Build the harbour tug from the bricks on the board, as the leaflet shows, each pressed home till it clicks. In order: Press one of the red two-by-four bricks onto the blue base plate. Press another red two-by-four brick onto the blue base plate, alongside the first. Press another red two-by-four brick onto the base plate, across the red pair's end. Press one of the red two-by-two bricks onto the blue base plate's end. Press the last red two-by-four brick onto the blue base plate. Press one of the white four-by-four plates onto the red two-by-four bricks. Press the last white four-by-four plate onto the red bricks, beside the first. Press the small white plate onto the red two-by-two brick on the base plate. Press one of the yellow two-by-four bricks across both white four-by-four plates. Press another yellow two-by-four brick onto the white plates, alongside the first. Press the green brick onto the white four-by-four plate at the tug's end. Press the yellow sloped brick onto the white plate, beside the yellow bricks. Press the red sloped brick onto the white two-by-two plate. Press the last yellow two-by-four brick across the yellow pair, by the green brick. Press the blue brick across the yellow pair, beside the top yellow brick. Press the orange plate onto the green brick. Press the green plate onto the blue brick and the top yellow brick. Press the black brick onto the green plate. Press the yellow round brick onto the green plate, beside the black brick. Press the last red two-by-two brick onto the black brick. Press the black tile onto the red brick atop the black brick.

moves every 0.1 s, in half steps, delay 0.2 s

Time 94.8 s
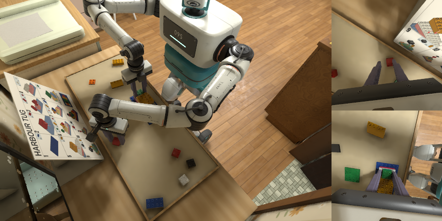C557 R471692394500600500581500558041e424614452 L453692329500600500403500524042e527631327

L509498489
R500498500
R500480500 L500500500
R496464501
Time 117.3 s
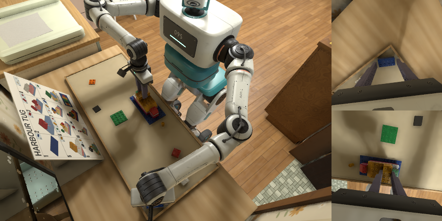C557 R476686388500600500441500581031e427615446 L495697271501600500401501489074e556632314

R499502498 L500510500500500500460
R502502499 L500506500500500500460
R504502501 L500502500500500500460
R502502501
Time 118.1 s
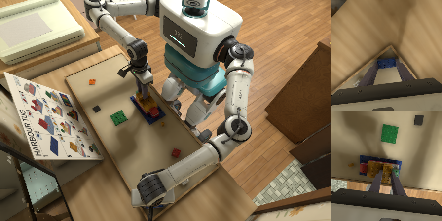C557 R476687388500600499441501581031e427616446 L495700271501600500401501489063e556634315

R499528498
R498530501
hold
R498514501
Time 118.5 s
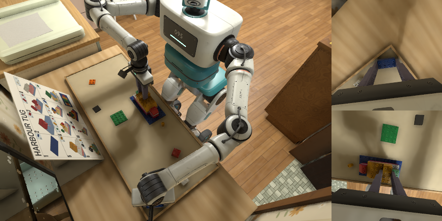C557 R476688388500600500441500581031e427615445 L495700271500600500401500489063e556634315

R500504500
R500502500
hold
hold
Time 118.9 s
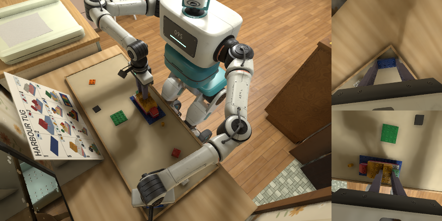C557 R476688388500600500441500581031e427615445 L495700271501600500401501489063e556634315

R500502500500500500510
hold
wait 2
L500488500
L500470500
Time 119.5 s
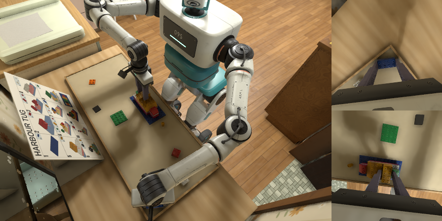C557 R476688388500600500441500581041e427615445 L495700271501600500401501489063e556634315

L498458513500498500500
L496460535500494500500
L493468561500490500500
L490478585502488499500
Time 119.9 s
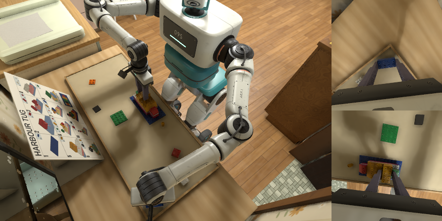C557 R476688388500600500441500581041e427615445 L494695272500600500401500489063e556632314

R498488501 L487484600502486499500
R498468501 L486486607502486499500
R487460504500502500500 L488486606502486499500e512492498
R467466514500508500500 L486486607504486501500e502490499
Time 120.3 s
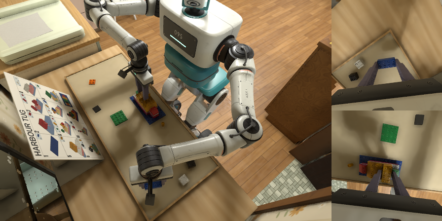C557 R476687388500600500441500581041e427615446 L492689289500600499402500480063e563631313

R441480526500514500500 L484486607504486499500e488500502
R417494536500518500500 L484486607502486499500e480498502
R404506542502520499500 L486486607502486499500e474496504
R400512543502522499500 L486484607502486499500
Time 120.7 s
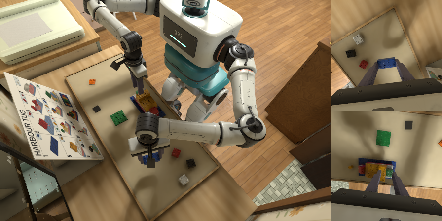C557 R466680392500600499447501585041e423612457 L489685315500600500405500468063e562630313

R400516543501522502500 L486486607502486499500
R400520543501520502500 L486486605502486499500
R400522543500520500500 L486486605502486499500
R400522543500522500500e495510566 L486486605502486499500
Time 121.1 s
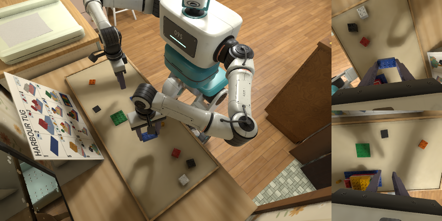C557 R447682400500600500460500592041e419615470 L486683336500600500409500459063e557629314

R402522542501522502500 L486484605500486500500
R401520540501522502500 L488484604501486502500e442468524
R404522542501520502500 L488488600502488501500e446462527
R412522539501520502500 L488490591502488499500
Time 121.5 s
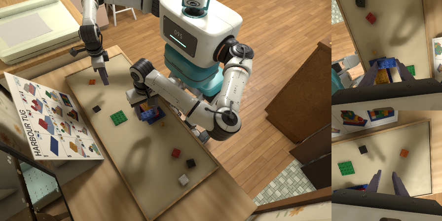C557 R425687410501600499475501597041e417618485 L483679359501600499414500450063e544627318

R430526532501516502500 L490502572502490499500
R454528520501510502500 L495522545502494499500
R476522509501506502500 L498532521
R490512501 L499532509
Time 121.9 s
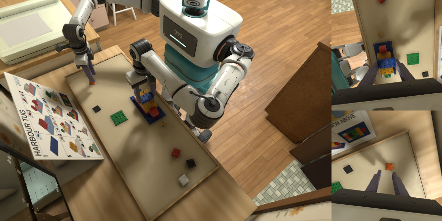C557 R407692418501600500490500599041e418622492 L481678378501600500418500442063e532621324

R498504499 L499524502
L500516500
hold
L499504498
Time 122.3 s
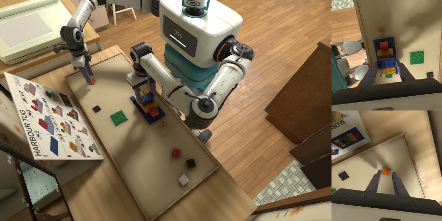C557 R403695419500600500492500600041e418623493 L480684381501600500419501442063e530625325

hold
hold
L500500500
hold
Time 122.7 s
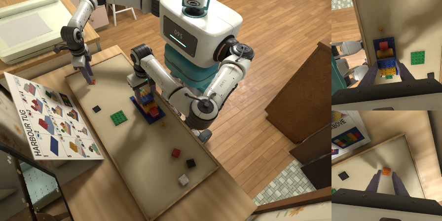C557 R403695419500600500492500600041e418623493 L480685381501600500419501442063e530625325

hold
R500510500 L499502504
R502522501 L498506507
R502528501 L499506504
R500526500 L501506502
R500520500 L502504499
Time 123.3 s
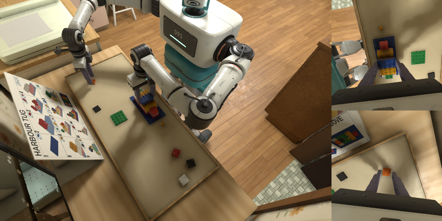C557 R404698419500600500492500600041e418624493 L480686382501600500419501442063e529625326

R500514500500500500460 L501502498
R500508500 L502500499
L501500504
L499500502
